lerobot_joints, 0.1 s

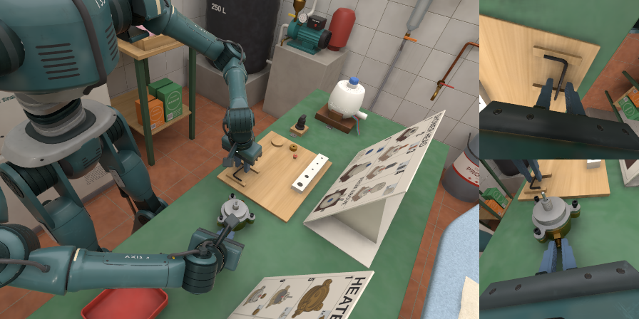R joints 48 23 -67 63 -71 59 -83, 495 -10 18, -11 79 -60, 99 13 0, 11. L joints 49 41 -72 104 -131 99 -41, 420 225 27, 4 26 -97, -99 16 0, 24. Torso joints 455. Base. Camera 640 -383 652, -26 68 -68, 88 46 12
{"right_j1.pos": 48.5, "right_j2.pos": 23.0, "right_j3.pos": -66.7, "right_j4.pos": 63.1, "right_j5.pos": -71.3, "right_j6.pos": 59.4, "right_j7.pos": -83.1, "right_grip.pos": 10, "left_j1.pos": 49.4, "left_j2.pos": 40.9, "left_j3.pos": -72.1, "left_j4.pos": 103.5, "left_j5.pos": -131.0, "left_j6.pos": 98.5, "left_j7.pos": -41.2, "left_grip.pos": 22, "t1.pos": 454.8, "forward.pos": 0.0, "left.pos": 0.0, "turn_left.pos": 0.0}

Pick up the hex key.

{"right_j1.pos": 48.5, "right_j2.pos": 23.0, "right_j3.pos": -66.7, "right_j4.pos": 63.0, "right_j5.pos": -71.2, "right_j6.pos": 59.4, "right_j7.pos": -83.1, "right_grip.pos": 0, "left_j1.pos": 49.4, "left_j2.pos": 40.9, "left_j3.pos": -72.1, "left_j4.pos": 103.5, "left_j5.pos": -131.0, "left_j6.pos": 98.5, "left_j7.pos": -41.2, "left_grip.pos": 0, "t1.pos": 454.8, "forward.pos": 0.0, "left.pos": 0.0, "turn_left.pos": 0.0}
